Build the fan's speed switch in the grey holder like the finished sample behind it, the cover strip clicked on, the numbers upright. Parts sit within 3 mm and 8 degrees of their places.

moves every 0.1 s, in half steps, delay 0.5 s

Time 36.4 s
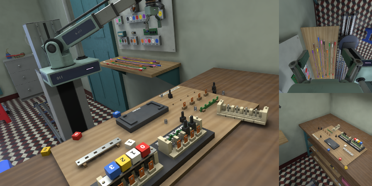C522 R521524556500600500422500437096e498476554

hold
B505500500
B517500500
B534500500
B547500500
B554500501
B553500501
B546500501
B533500500
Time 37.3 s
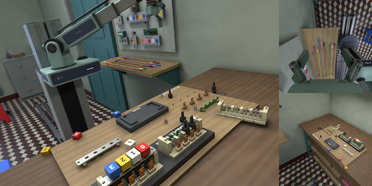C522 R524524552500600500422500437096e499476552

B516500500
hold
hold
hold
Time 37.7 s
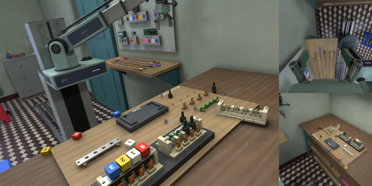C522 R539524533500600500422500437096e516476532

hold
hold
R507508462
R514516424500498500500
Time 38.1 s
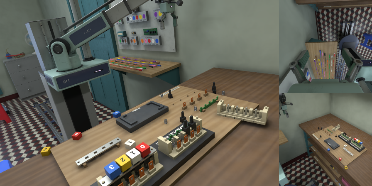C522 R542524530500600500422500437096e519476529

R522524386
R525528370500496500500
R527530365500496500500
R525530360500496500500
R525528360498496500500
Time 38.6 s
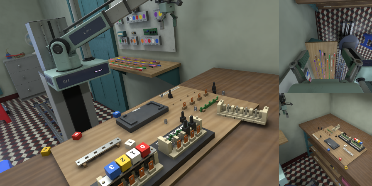C522 R542524528500600500422500437096e519477525

R525528362498496500500
R527528363498496500500
R527528363500496500500
R527530363500496500500
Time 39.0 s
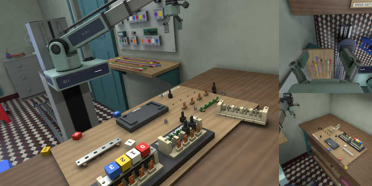C522 R546528509500600500423500436096e522479511

R525530364498496500500
R523526374
R520522390498498500500
R513514428
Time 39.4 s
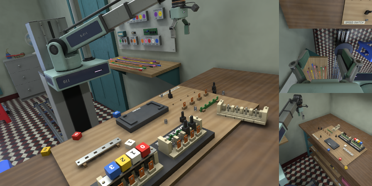C522 R550534483500600500425500434096e528484486

R507508464
hold
hold
hold
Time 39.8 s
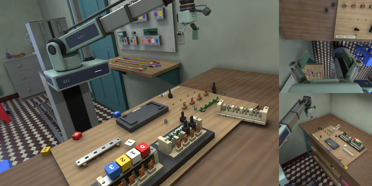C522 R554538463500600500426500432096e532487471

hold
hold
R507510466500498498500
R513520430500496498476
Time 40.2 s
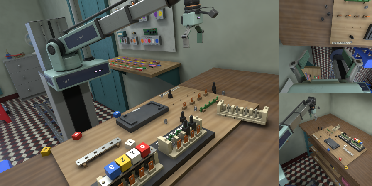C522 R556540454500600500427500432096e534489463

R522530394500494500500
R526536381500494500500
R527536375500494500500
R527536371500494500500
R527538373500494500500
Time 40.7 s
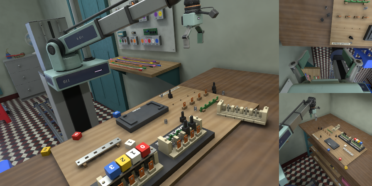C522 R557541449500600500427500431096e534490459

R527538373500494500500
R525538372498494500500
R525538372498492500500
R527538373498492500500
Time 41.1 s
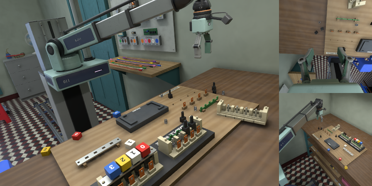C522 R561547429500600500430500429072e539495440

R527538373500494500500
R527544375500494500500
R524548382500494500500
R520556408
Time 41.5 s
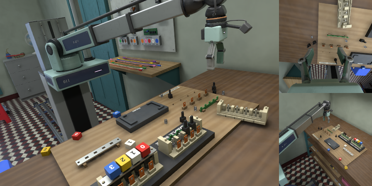C522 R565554407500600500433500426072e545500420

R513558436498496500500
R507544468
hold
hold
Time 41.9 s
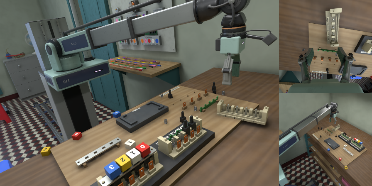C522 R570561386500600501436500423072e550506400

hold
hold
R500514500
R500526498
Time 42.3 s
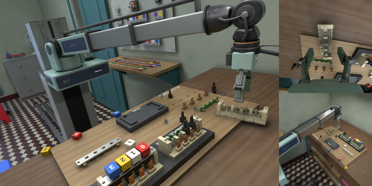C522 R572569378500600500437500422072e552513393

R500542498
R500546498
R500550500
R500550500
R500546500
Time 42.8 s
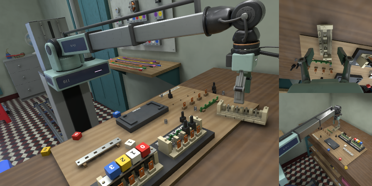C522 R572569378500600500437500422072e552514393

R500536500
R500522500
hold
hold
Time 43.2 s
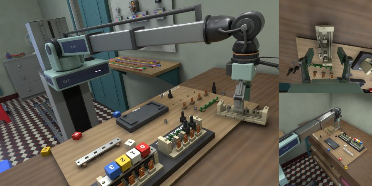C522 R572578377500600500437500422072e552522393

R500500500500500500474
hold
hold
hold
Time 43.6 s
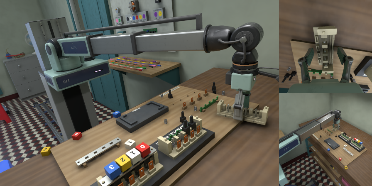C522 R572584377500600500437500422072e552527393

hold
hold
R500500500500500500491
hold
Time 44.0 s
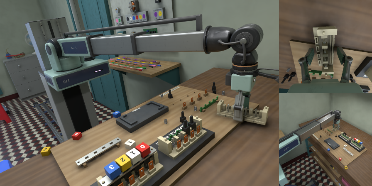C522 R572584377500600500437500422063e552527393

hold
R500488500
R496474502500504500500
R470454507500520498500
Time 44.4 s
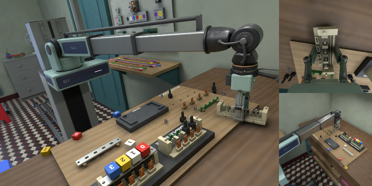C522 R572584377500600500437500422053e552527393

R438442515500542498500
R402448522500560500500
R379462528502572500500
R369478529502580500500
R365484529500584500500
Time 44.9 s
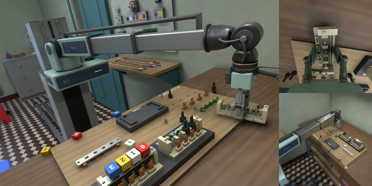C522 R571581378500600500436500423053e552525393

R365484529500586500500
R365484529500588502500
R365486529500590500500
R365486529500590500500
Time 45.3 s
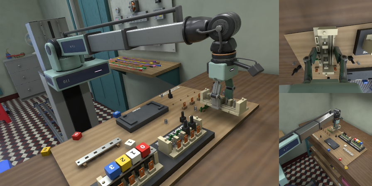C522 R555574381500600500414500449053e538518397

R365486531500588500500
R365486529502586502500
R367494529502582502500
R373504527500576500500
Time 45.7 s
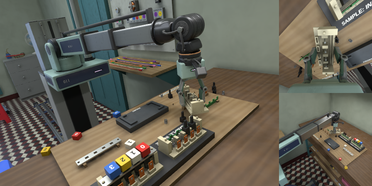C522 R532571386500600500400500498053e516516402

R400526522500564500500
R432542517500548500500
R466538507500530502500
hold
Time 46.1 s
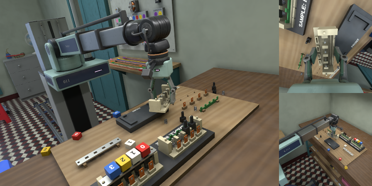C522 R507569392500600500415500553053e489514410

hold
R500500500
hold
hold
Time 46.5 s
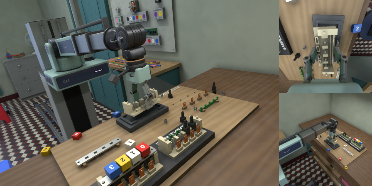C522 R493574395500600500436500577053e476519414

R500502500
R502506500
R502508500
R502510500
R500510500
R500510500
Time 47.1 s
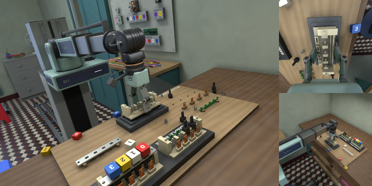C522 R492575395500600500437500578053e476519414

R500510500
R500510500
R500510500
R500506500
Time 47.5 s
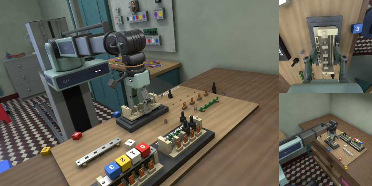C522 R493577395500600500437500578053e477521414

hold
hold
R500504500500500500511
hold
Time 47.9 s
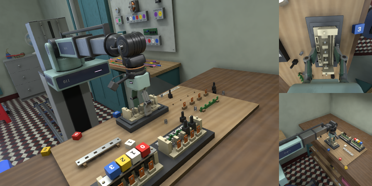C522 R493579395500600500437500578053e476522414

hold
hold
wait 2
R500488500
R500468500
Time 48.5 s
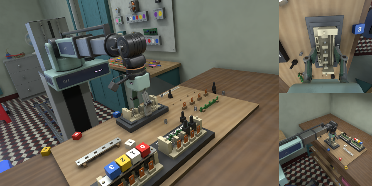C522 R493579395500600500437500578054e477522414

R500450500
R500442500
R514448490
R541464471
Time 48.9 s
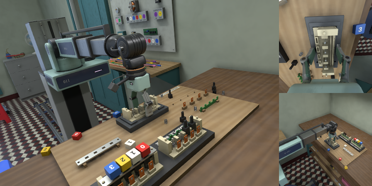C522 R493579395500600500437500578064e477523414

R567482451500500500462
R583498438
R583516438
R573534445
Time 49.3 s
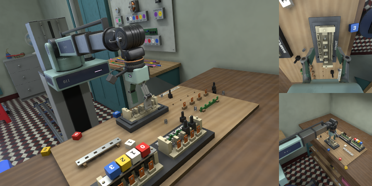C522 R493571395500600500437500578064e477517414

R551542461
R528538479
R510526492
hold
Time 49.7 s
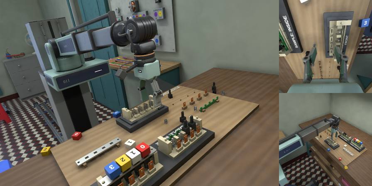C522 R503568387500600500437500578045e485513407

hold
R500502500
hold
hold
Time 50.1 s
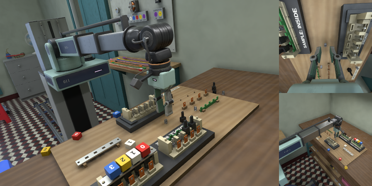C522 R512575381499600500437500578026e495518399

R500512502
R500524502
R500534502
R500532500
R500522500
hold
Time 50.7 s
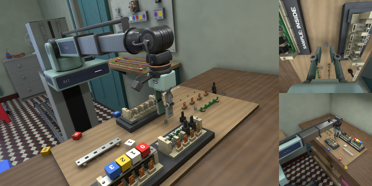C522 R512576381500600500437500578026e495520399

hold
R500502500500500500481
hold
hold
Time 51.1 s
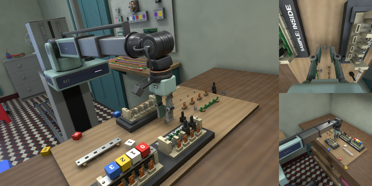C522 R512580381500600500437500578026e495524400

hold
hold
hold
R500500500500500500497
